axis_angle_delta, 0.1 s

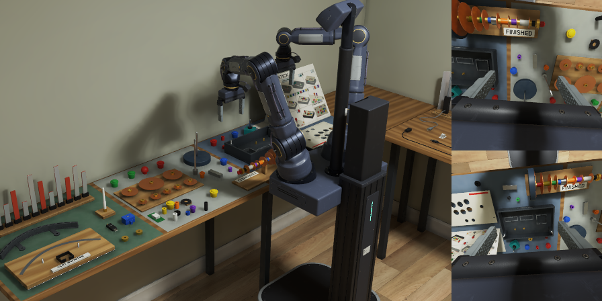R 367 -87 375, 0 0 -100, 0 100 0, 110. L 403 191 299, 0 0 -100, 0 100 0, 110. Base. Camera -1454 1953 1372, 66 -61 -44, -68 -73 0

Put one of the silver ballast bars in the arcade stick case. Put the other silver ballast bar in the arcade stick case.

right position: -0.2 -0.4 0.1; rotation: -0.01 0.04 1.00 1.0
left position: 0.4 0.3 0.1
base: 0.0 0.0 0.0
